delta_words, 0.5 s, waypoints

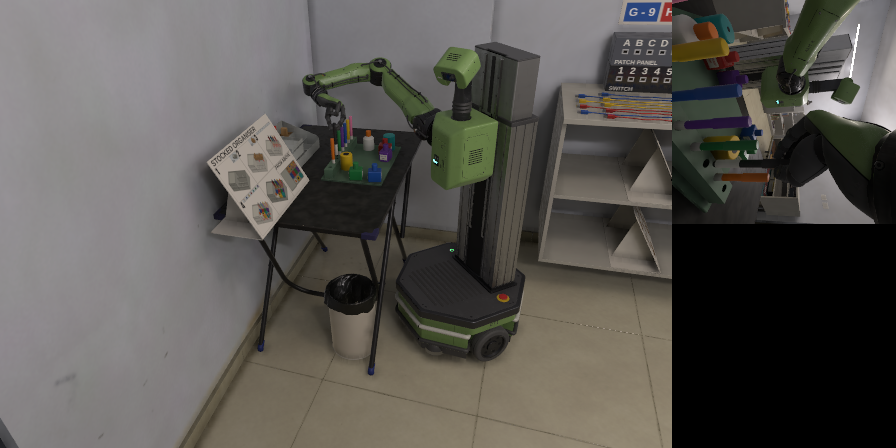R -51 751 1912, -8 63 -77, 94 -20 -27, 8, tips 15 35 124, 24 57 125, 6 59 125, -10 42 57. Base. Camera 1628, -3 53 85, 100 6 0

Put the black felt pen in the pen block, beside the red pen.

R left 14 up 38 away 4 tipaway 3 cw 8 tipleft 2 close 8t502515495i498492498m500493497r500501499 B500500500
